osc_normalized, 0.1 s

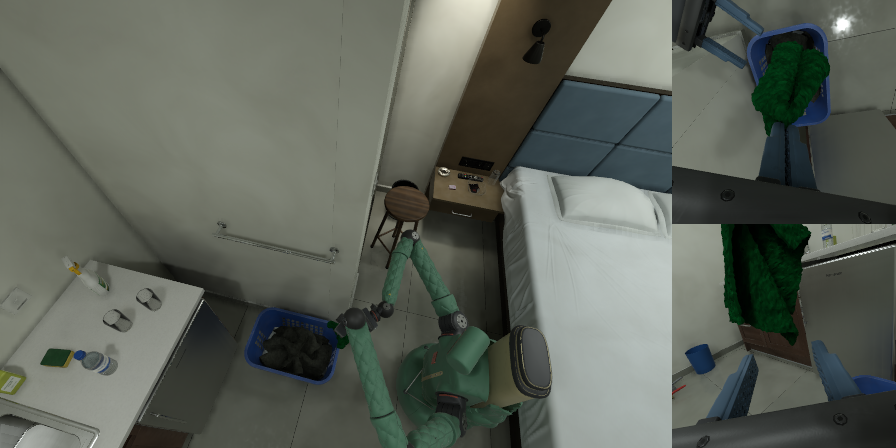R 634 -7 762, 72 69 0, 69 -72 0, 55. L 685 57 938, 23 -10 -97, 42 91 0, 2. Camera 647 526 2362, 11 -58 -81, -97 -24 4

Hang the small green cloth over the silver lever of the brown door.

[0.061, 0.051, -0.016, 0.000, 0.000, 0.000, 0.00, 0.000, 0.000, 0.000, 0.000, 0.000, 0.000, 1.00]
